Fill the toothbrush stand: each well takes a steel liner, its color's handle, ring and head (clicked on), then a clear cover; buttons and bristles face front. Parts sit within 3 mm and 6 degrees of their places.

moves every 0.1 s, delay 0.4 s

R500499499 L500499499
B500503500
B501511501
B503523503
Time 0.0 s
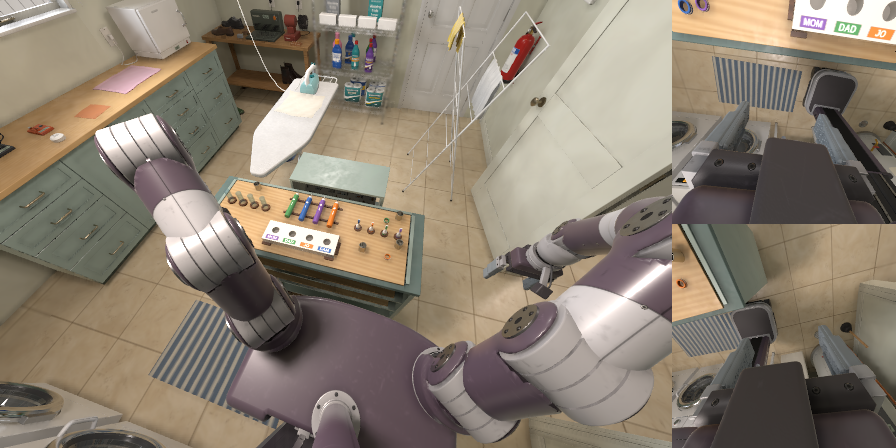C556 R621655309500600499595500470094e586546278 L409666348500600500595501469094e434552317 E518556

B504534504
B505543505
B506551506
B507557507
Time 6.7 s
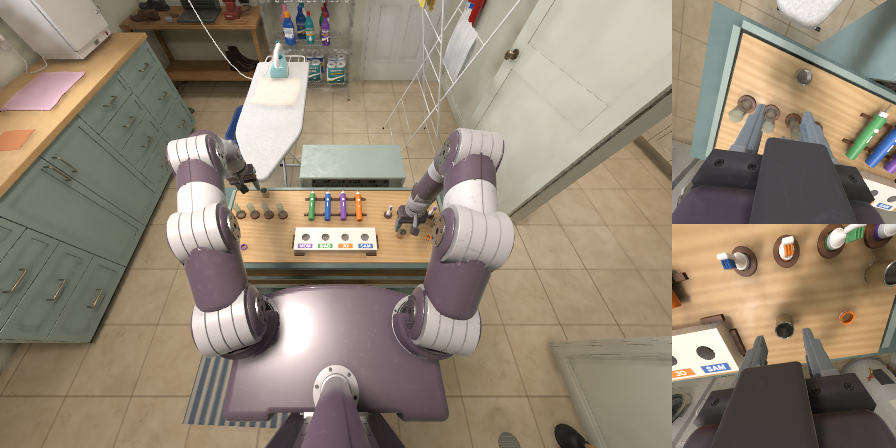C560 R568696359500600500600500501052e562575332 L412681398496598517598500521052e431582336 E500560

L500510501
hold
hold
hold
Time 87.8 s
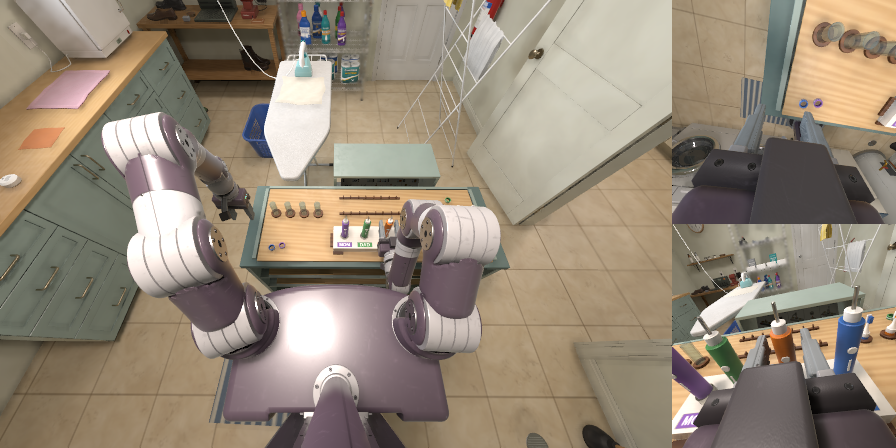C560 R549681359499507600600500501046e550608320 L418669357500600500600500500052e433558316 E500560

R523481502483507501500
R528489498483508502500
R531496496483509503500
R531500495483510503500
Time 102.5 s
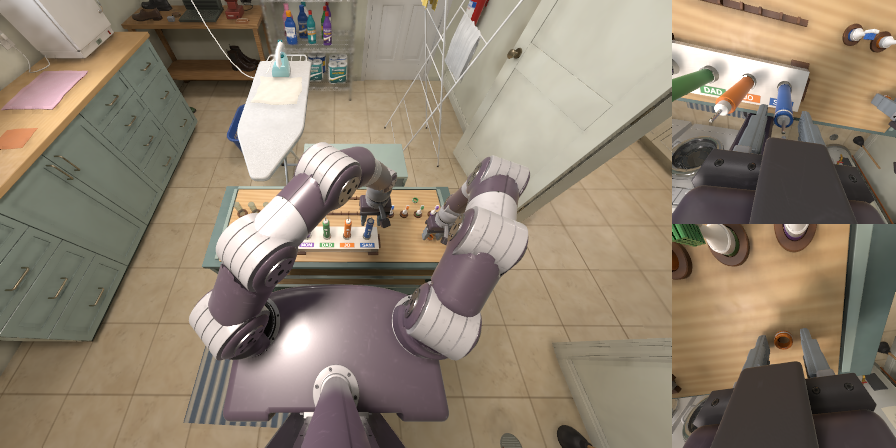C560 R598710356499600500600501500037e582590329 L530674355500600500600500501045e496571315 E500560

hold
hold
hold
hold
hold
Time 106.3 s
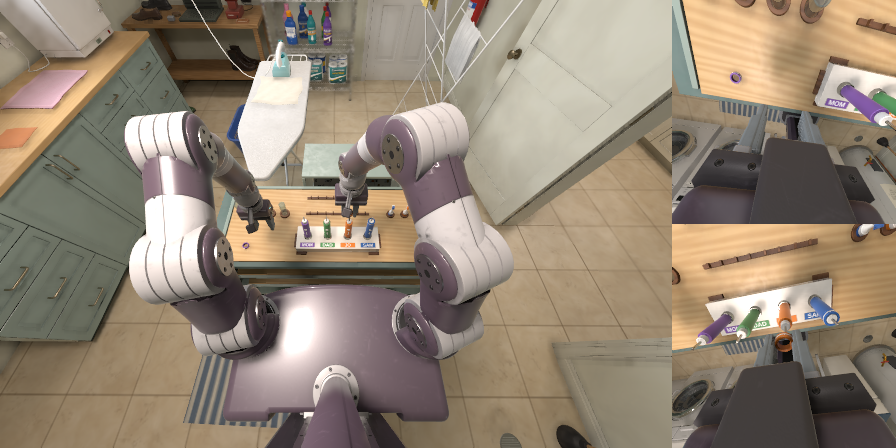C560 R512662355500600500600500501025e528552312 L435674349501600500600499501045e442557316 E500560

L471534497
L483528498
R502499499 L494519498
L500510498
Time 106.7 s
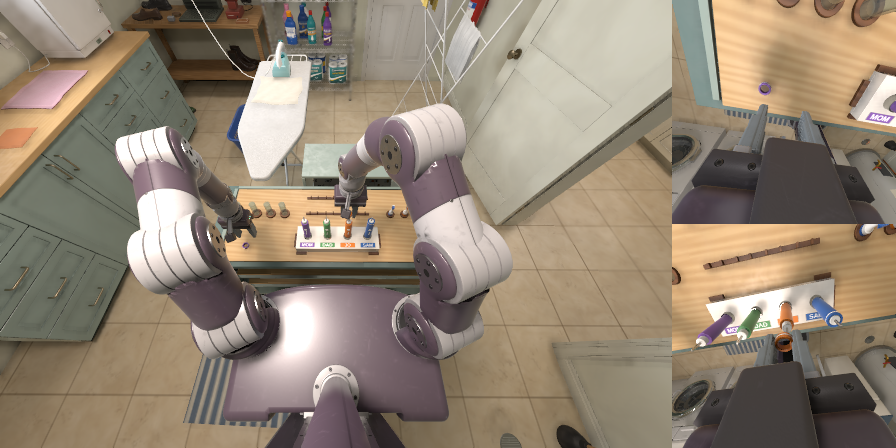C560 R511662355500600501600500501025e528552313 L417685348501600500600499501045e428567320 E500560

hold
hold
hold
hold
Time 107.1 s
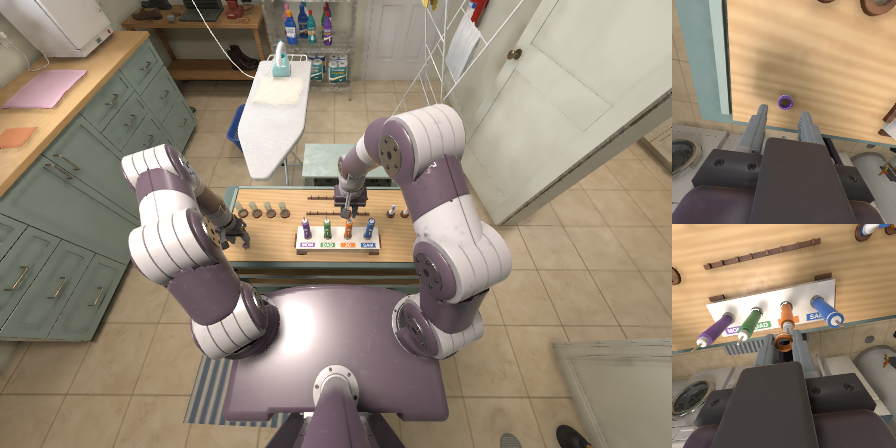C560 R511663355500600500600500501025e529552313 L407698347501600500600499501045e421578322 E500560

hold
R502500499 L502499499
R503500499
L502499500
hold
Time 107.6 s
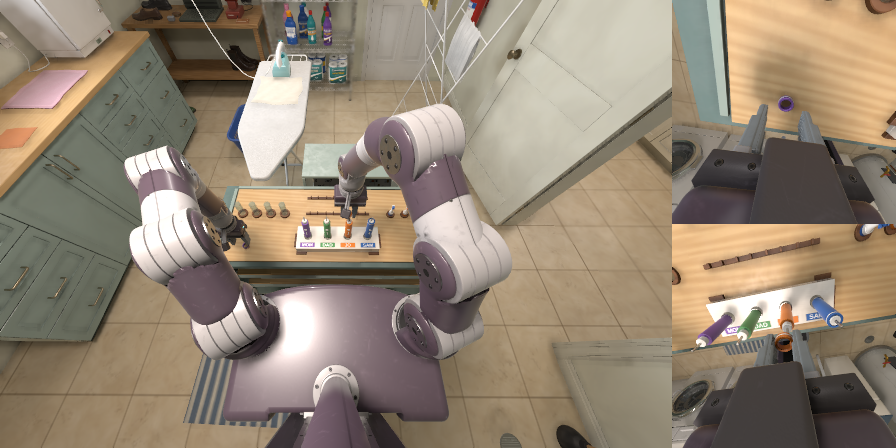C560 R511663355500600500600500501025e528552313 L407700347500600500600500501045e421579323 E500560

hold
R501499499
R502501499
R503504498
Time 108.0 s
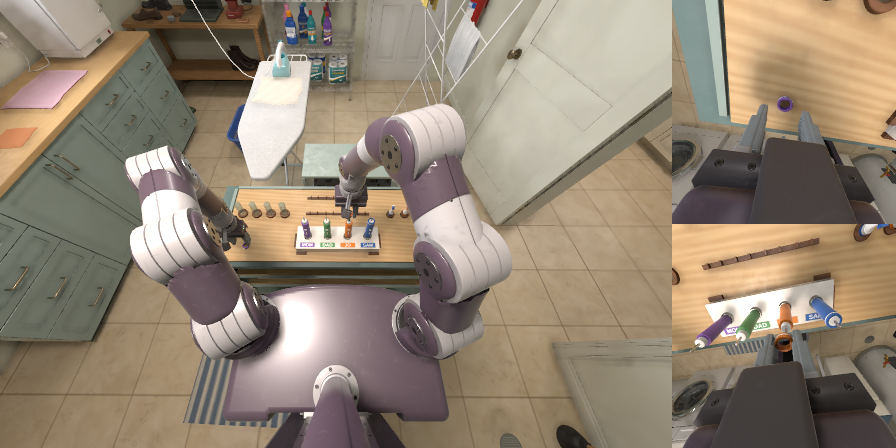C560 R512663355500600500600500501025e528552313 L407700347500600500600500501045e421579323 E500560

R503506497
R502507498
R502509499
R501511499500500500500
R501514499
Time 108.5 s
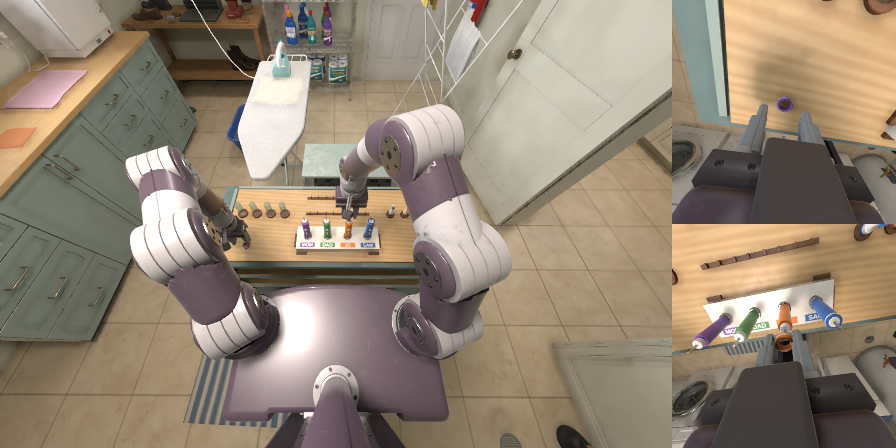C560 R512664355500600500600500501025e528553313 L407700347500600500600500501045e421579323 E500560

R501515499
R501513499
R501509499
R501505499
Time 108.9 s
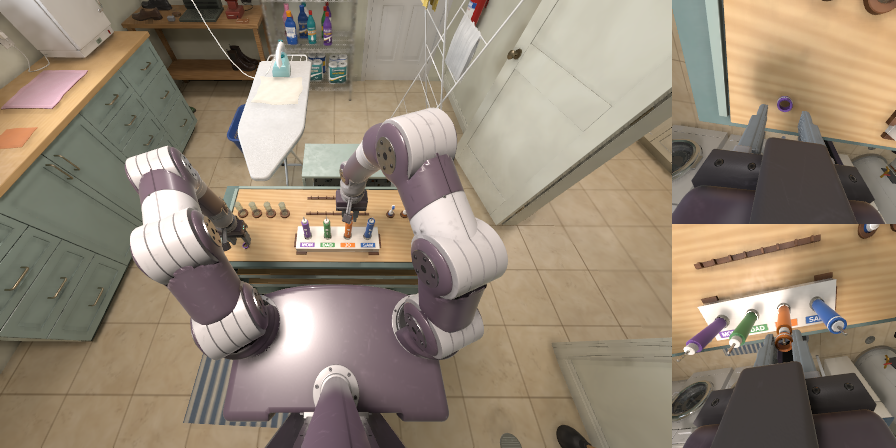C560 R512669355500600500600500501025e528555316 L407700347500600500600500501045e421579323 E500560

hold
hold
L501503499
L502508499
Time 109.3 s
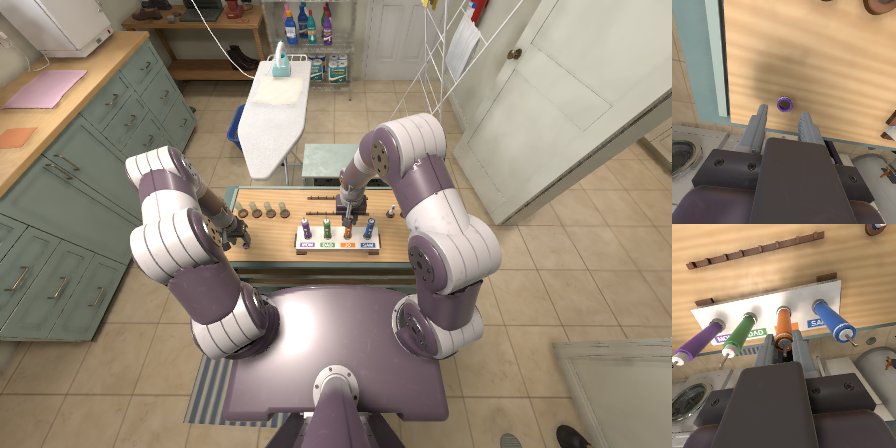C560 R512674355500600500600500501025e527559318 L407700347500600500600500501045e421579323 E500560

L502516499
R501501498500500500521 L501520499
L501517499
L501511499500500500475
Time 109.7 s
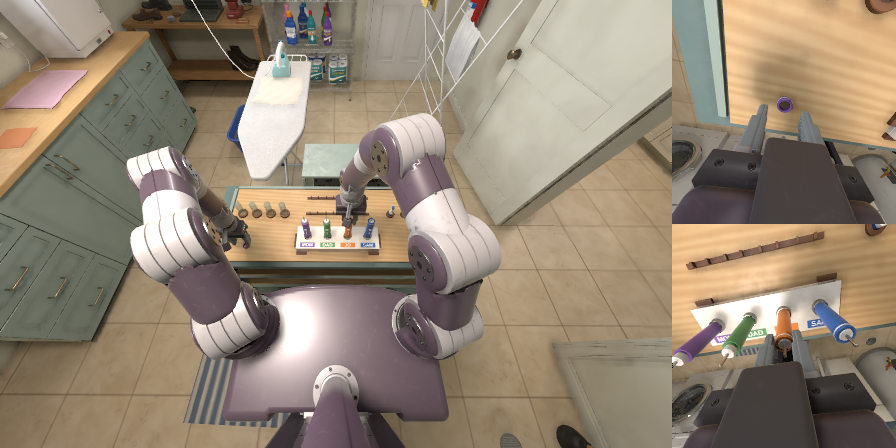C560 R512674355500600500600500501025e526559319 L407701347500600500600500501045e421580323 E500560

L501505499
hold
hold
L501499500
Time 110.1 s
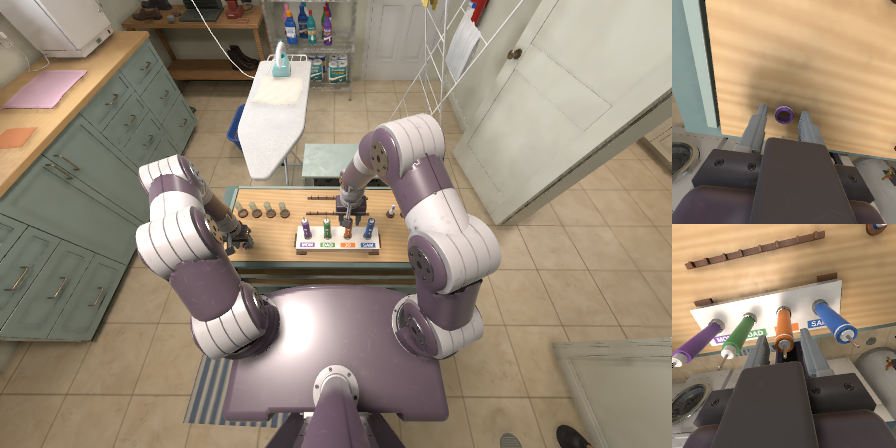C560 R513675354500600500600500501046e526559318 L407709347500600500600500501045e420586325 E500560

L501499500500500500495
hold
hold
R501499499
hold
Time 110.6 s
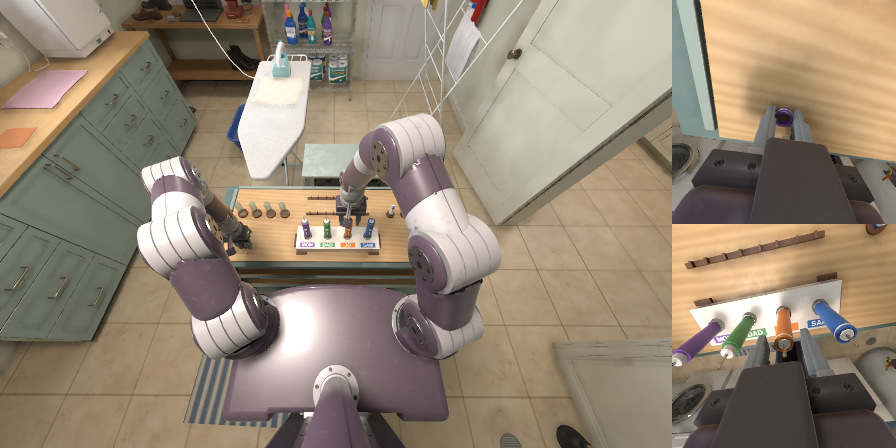C560 R513675354500600500600500501046e526559319 L407710347500600500600500501024e419588326 E500560

hold
R501491499 L501492499
R502482500 L503483499
R505471501 L511472500
R511464504500501500500 L520464501
R523470512500502500500 L528462502
R534481521501503500500 L534463503
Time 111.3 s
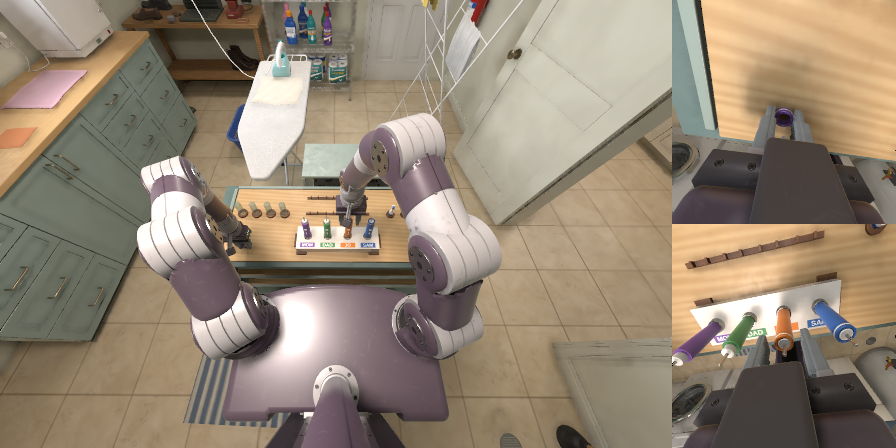C560 R513673354500600500600500501046e527558318 L408709347500600500600500501024e420587325 E500560

R541497525501504499500 L537465504
R543509526502504499500 L537465504
R543516526503505499500 L536464503
R542518525503506499500 L536464502
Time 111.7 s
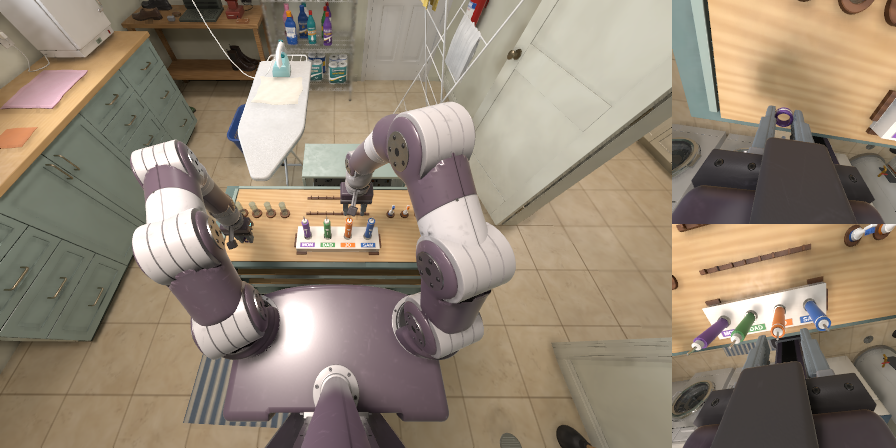C560 R518660358500600501600500499046e532551314 L415695348500600500600500501024e427574323 E500560

R542519524503506499500 L537464502
R542520524503505499500 L537464503
R542520525503505499500 L537465503
R542520526504506498500 L538468504
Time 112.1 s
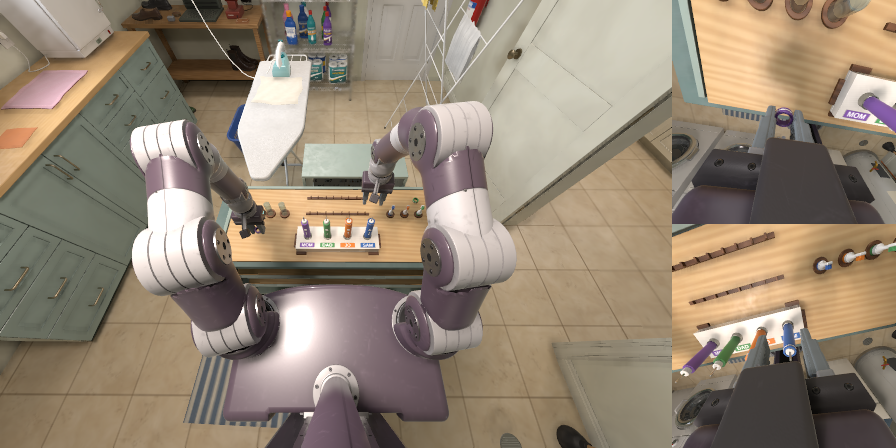C560 R535663369500600503600500493046e540555319 L430680350499600500600501501024e439561318 E500560

R541520526504506498500 L542477504
R541520525503506499500 L545488504
R541520525503505499500 L543497504500500500500
R542520525504505499500 L536504503
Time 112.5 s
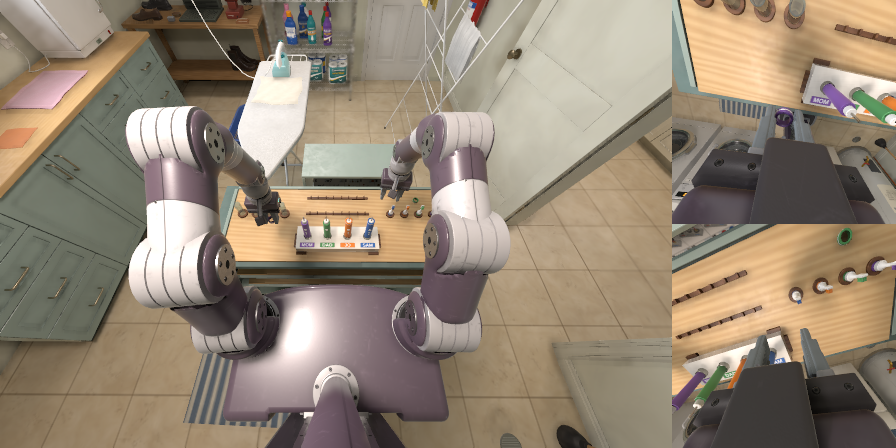C560 R551670379501600505599500486046e550564328 L444666351500600500600500501024e450551311 E500560

R541520525504505499500 L523509501
R539521524503504499500 L510511500
R532527520502503499500 L502508499
R524532514502502499500
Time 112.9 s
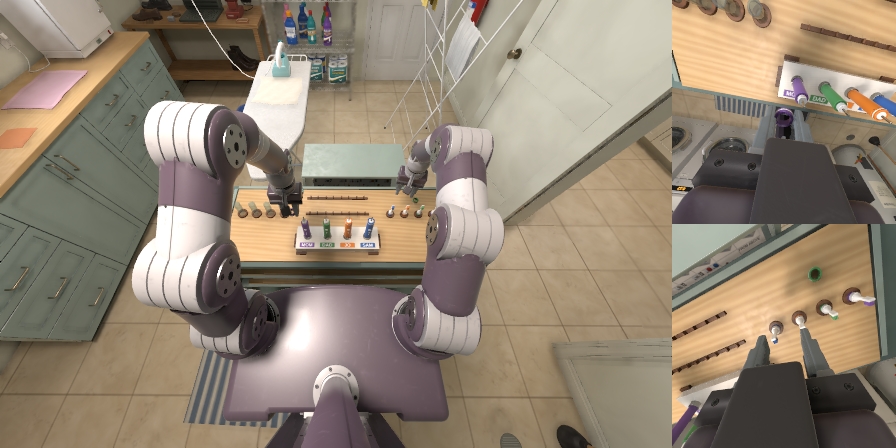C560 R571680392503600509597499476046e559577335 L465658354499600500600501501024e459548309 E500560

R514528508
R506520503
R501510500
hold
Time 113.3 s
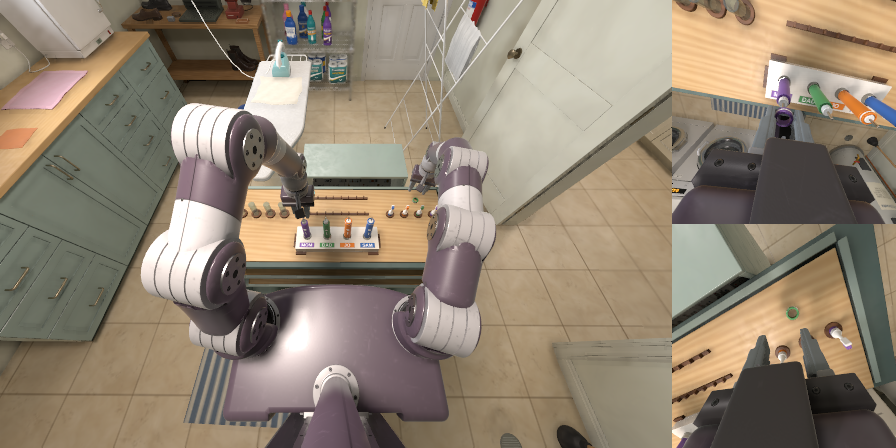C560 R587691402504599511596500470046e568595340 L471662354500600500600500501024e462551311 E500560

R499499499
hold
hold
hold
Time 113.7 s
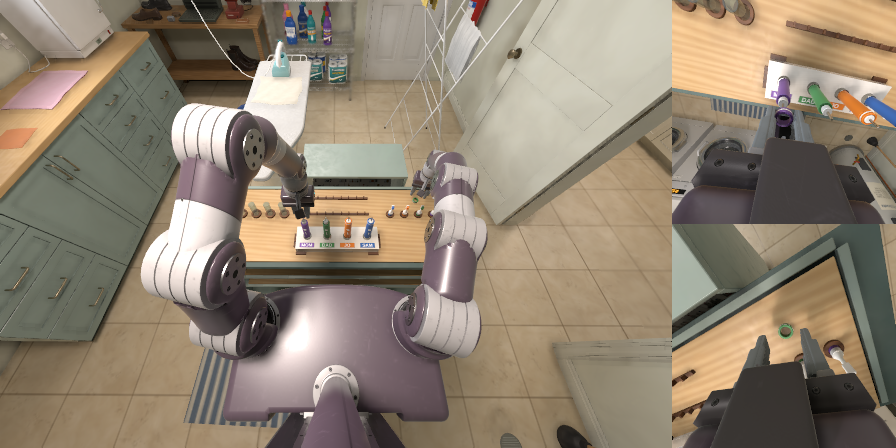C560 R591700404504599512595500470046e570606341 L471662354500600500600500501024e462551311 E500560

hold
R498498498 L498500498
hold
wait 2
L499502499
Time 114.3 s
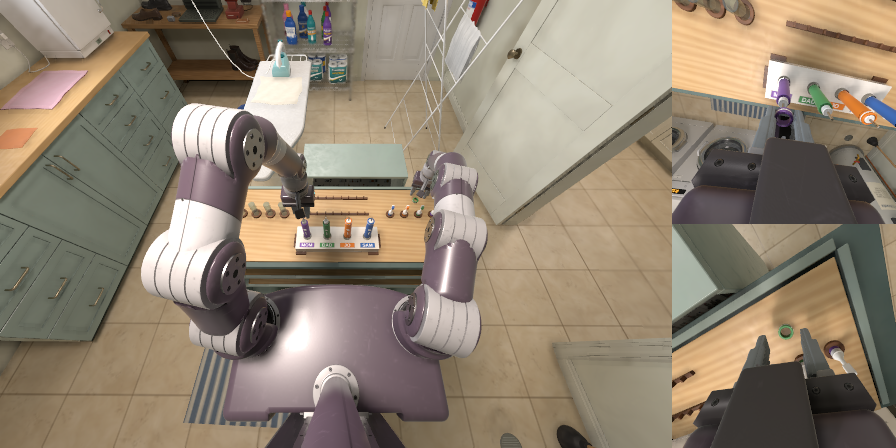C560 R591700405504599513595500470046e570606341 L471662354500600500600500501024e462551311 E500560

R499499499 L499506499
L499508499
L499508499
L499510499
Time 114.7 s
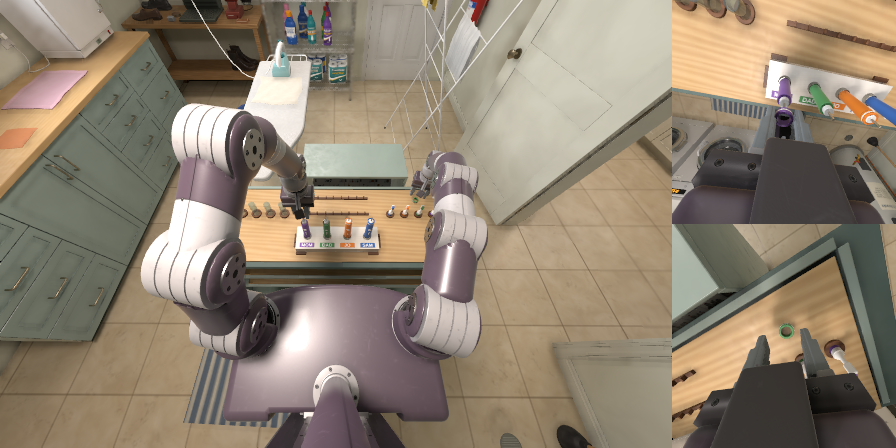C560 R591700405504599513595500470046e570605341 L471662354500600500600500501024e462551311 E500560

L500512499
L500514499
L499514499
L499512499
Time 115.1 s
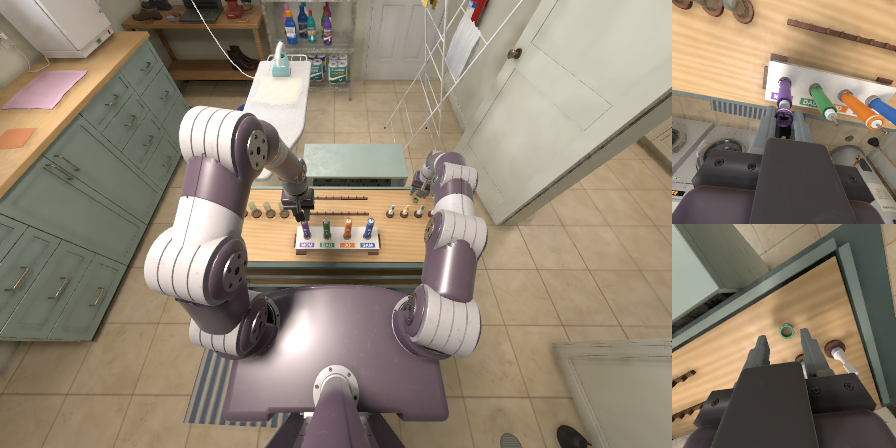C560 R591700405504599513595500470046e570606341 L471666354500600500600500501024e463553313 E500560

L499507498
L499503498
hold
hold
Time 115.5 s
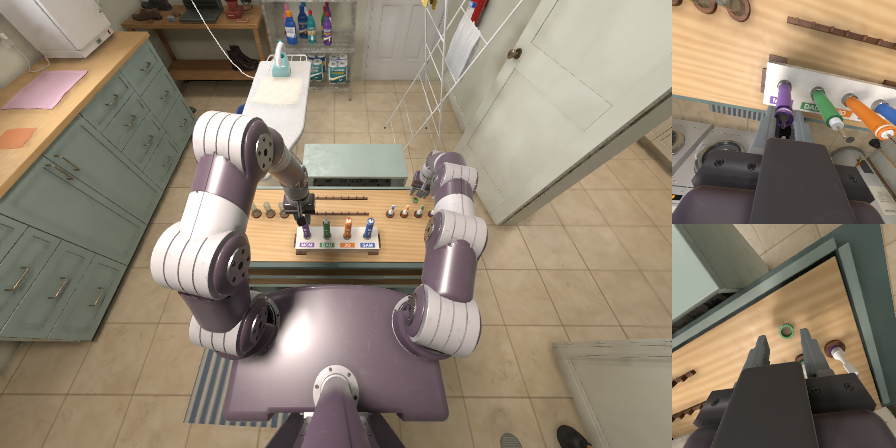C560 R591700405504599513595500470046e570606341 L471672354500600500600500501024e463557317 E500560

hold
R500503498
R501509497
R501516497
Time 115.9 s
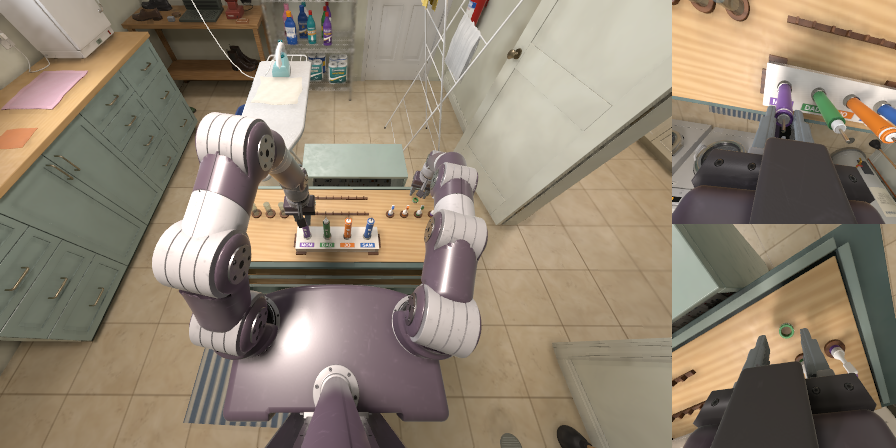C560 R591700405504599513595500470046e570606341 L471674354500600500600500501024e463558318 E500560

R501520498 L499501499500501499521
R500517498
R499511499501500500475 L499500499500500500500
R499505499
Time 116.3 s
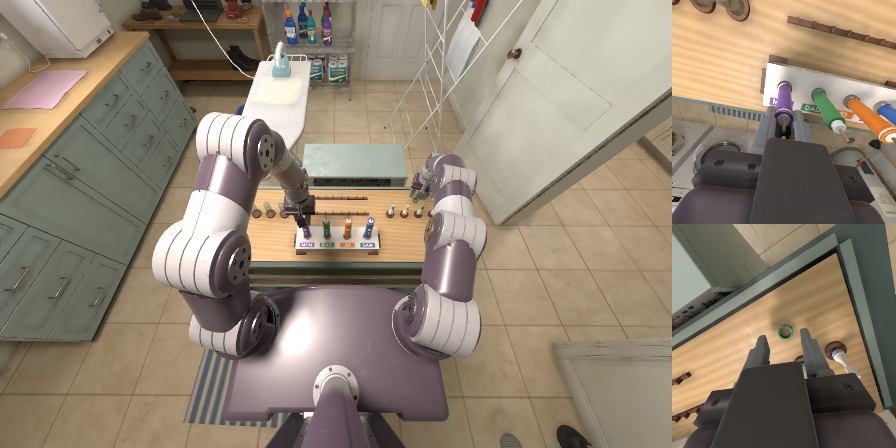C560 R591703404504599513595500470046e571607341 L471674354500600500600500501024e463558318 E500560

hold
R499499498500500500500
hold
R499499499500500500495
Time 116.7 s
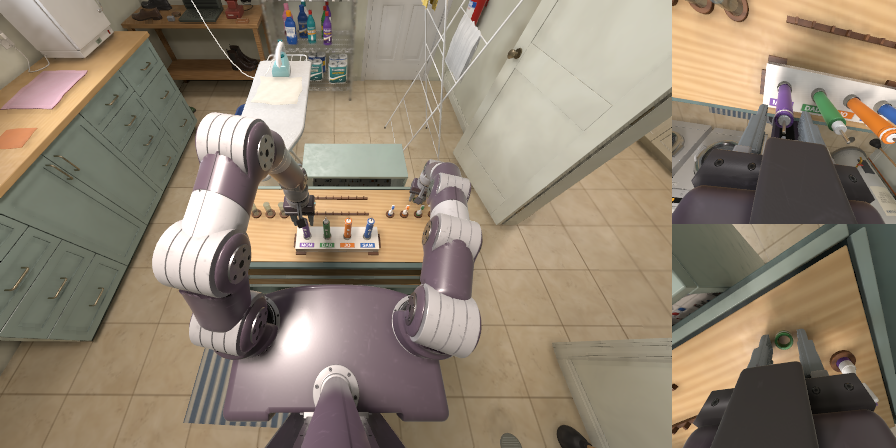C560 R592710404504599513595500469025e571614341 L471674354500600500600500500045e463558317 E500560

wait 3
R499492499 L500492499
R497482498 L499483499
R489471493500498500500 L496473500
R480463488499497500500 L491466502
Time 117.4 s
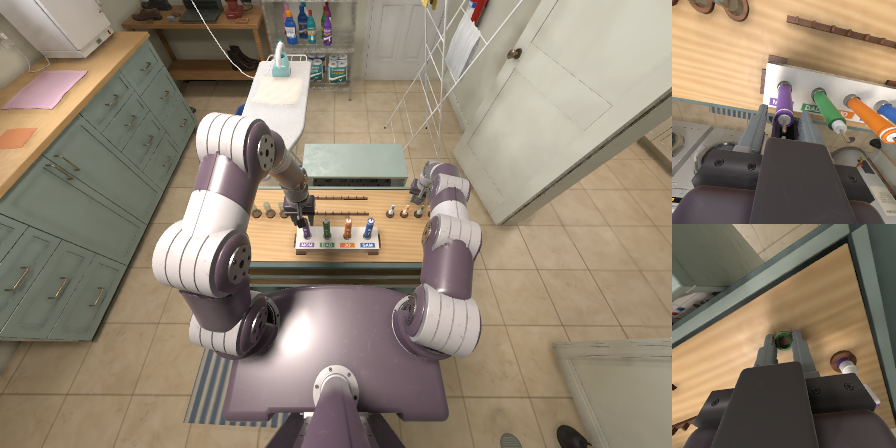C560 R592710404504599513595500469025e571615341 L471674354500600500600500500045e463558318 E500560

R470463483499495500500 L480470507
R461468480499493500500 L469479512
R458473479498491500500 L460492517
R457475479498490501500 L455503519
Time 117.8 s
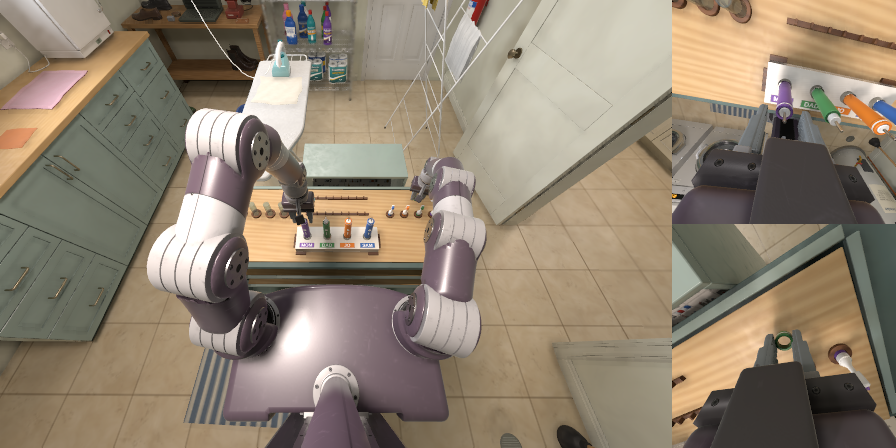C560 R590706403504599514595500470025e570606341 L470669354500600500600500500045e462554314 E500560

R456477478499489501500 L453510519
R456478477499488501500 L453512519
R456479477499488501500 L453513518
R456479477499487500500 L454513518
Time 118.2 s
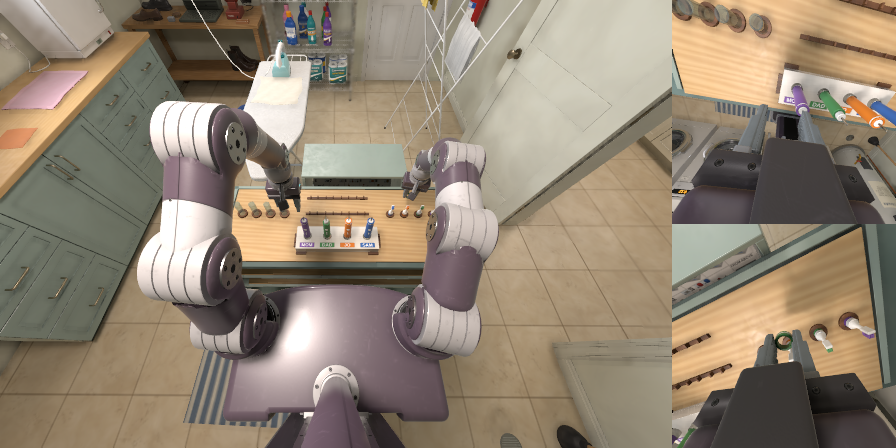C560 R575690395504599514598499480025e562585338 L458658360500600500600500500045e455550313 E500560

R456480477498486500500 L454513519
R455479478499486501500 L454513519
R456479477499487501500 L454513519
R456479477499487501500 L454513519
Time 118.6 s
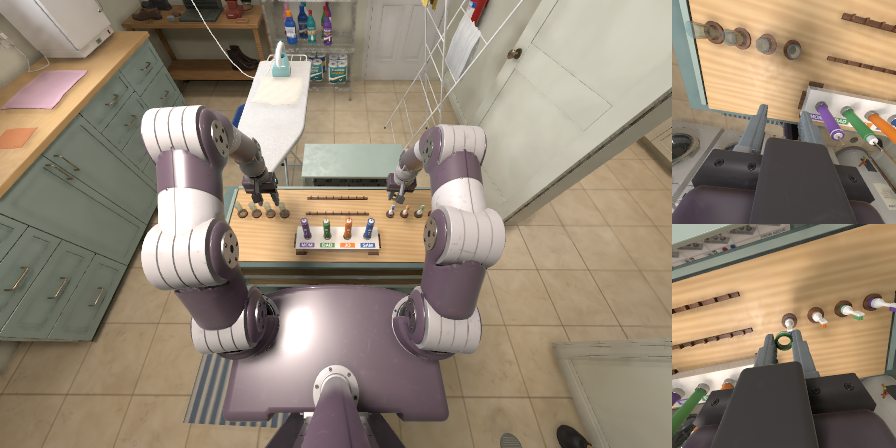C560 R556680386501599514600500498025e552571332 L438663368501600499600499500045e445557320 E500560

R456479477499486501500 L455514518
R456479477500486501500 L457517517
R456480478500488501500 L464525514
R456480478499489501500 L474532510
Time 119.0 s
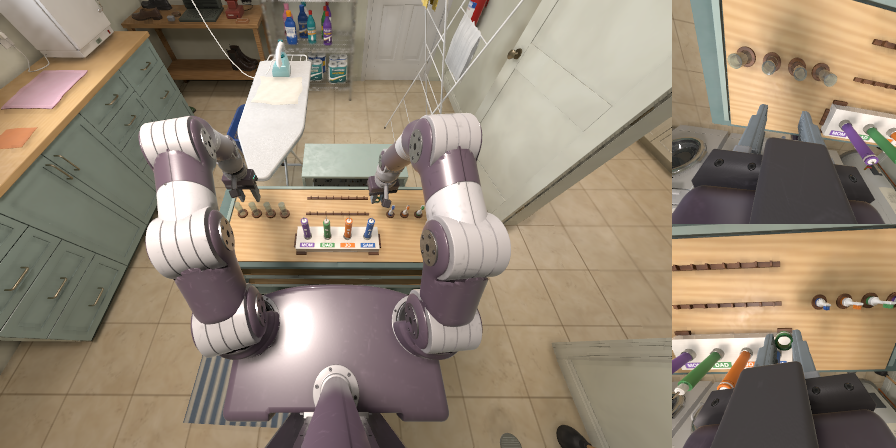C560 R539673377499599513599499516025e542561324 L421668376501600499600499500045e434567326 E500560

R456484476499489501500 L485529506
R456488477500489501500 L494520502
R460495478500492501500 L500509499
R467502481500494501500
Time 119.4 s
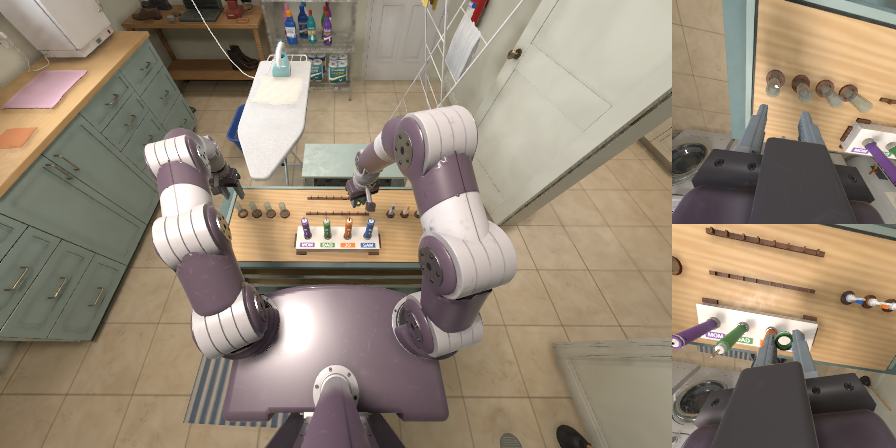C560 R518663367496599513593499537025e533554315 L400677384501600499600499500045e424582332 E500560

R479509488500496501500
R490512494 L501500500500500500500
R496508498
L501499499
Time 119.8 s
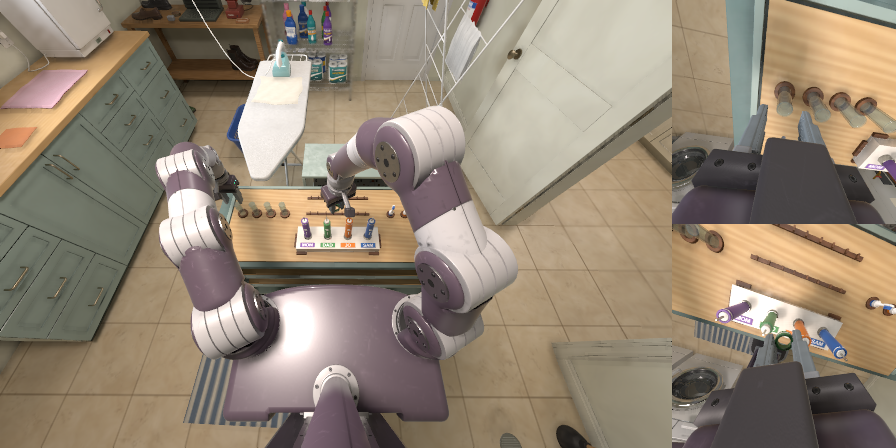C560 R499658357494599512587499550025e525551308 L396686386500600500600500500045e421591334 E500560

R501500498
hold
hold
hold
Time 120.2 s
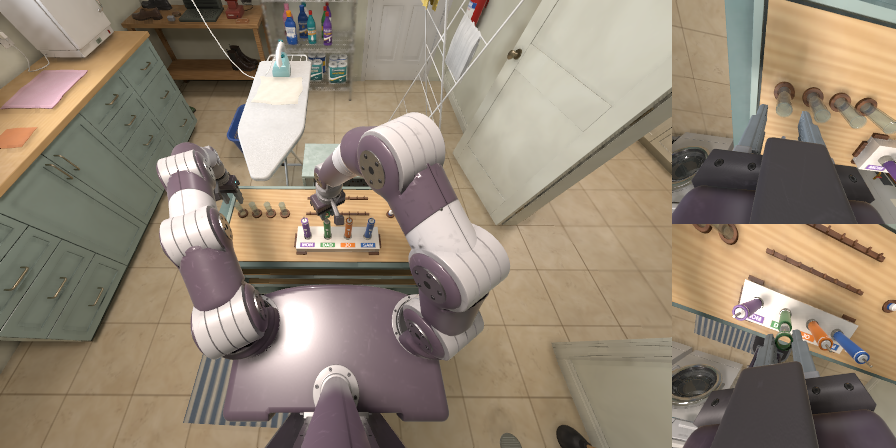C560 R492662354493599512585500553025e521553308 L396687386500600500600500500045e421591334 E500560

R502499500
L502498499
R502499499
L502498499
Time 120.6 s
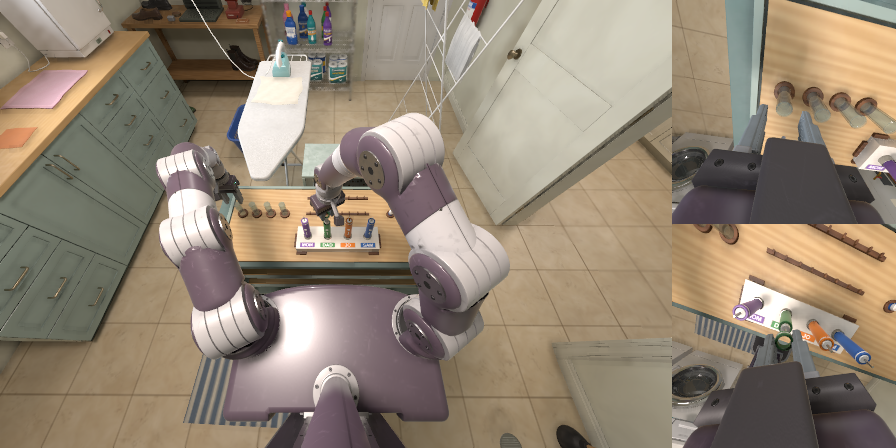C560 R492662354493599512585500553025e521553308 L396686386500600500600500500045e421591334 E500560

hold
R501500499 L501499499
R501502499
R500504499
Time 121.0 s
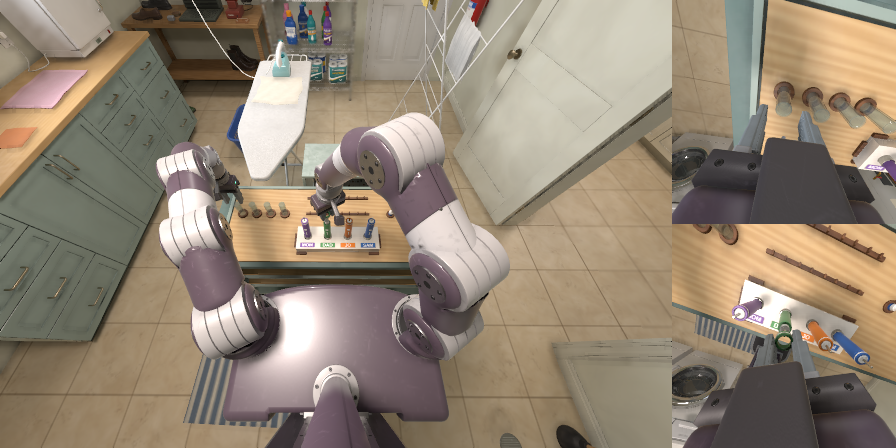C560 R493662354493599512585500553025e521553308 L396686386500600500600500500045e421591334 E500560

R500506500
R501507500500500500500
R501509499
R501511498
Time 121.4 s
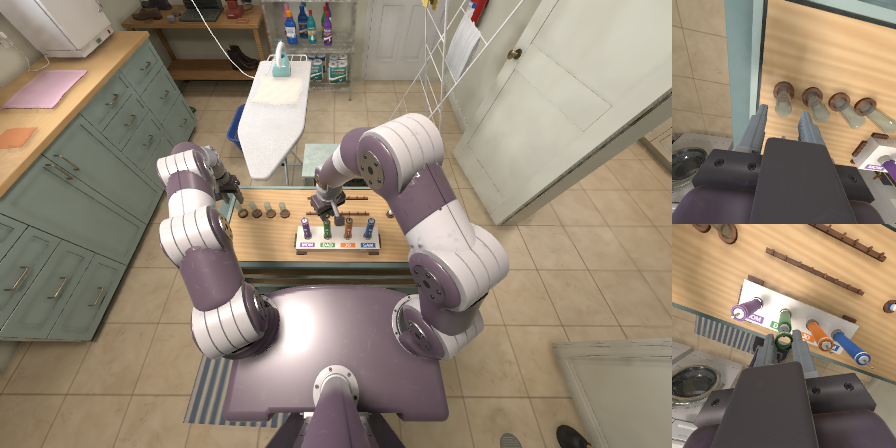C560 R493663354493599512585500553025e521553309 L396686386500600500600500500045e421591334 E500560

R501513499
R501514499
R501513499
R501509499
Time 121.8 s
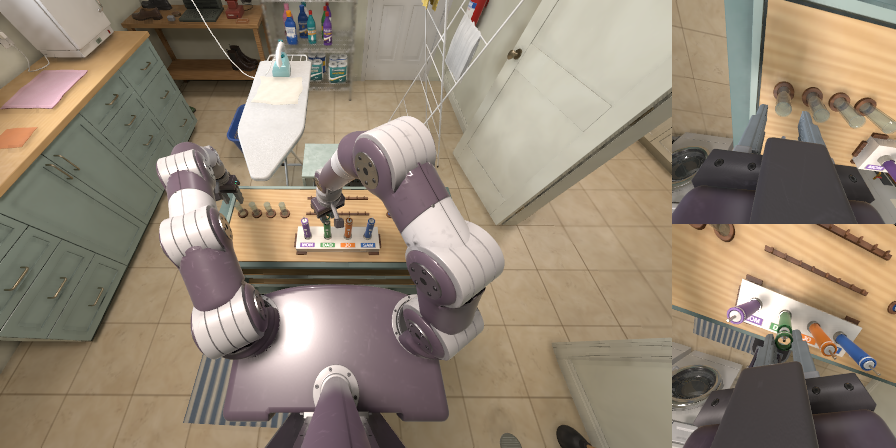C560 R493667354493599512585500553025e520555310 L396686386500600500600500500045e421591334 E500560

R502505498
R501501499
hold
hold
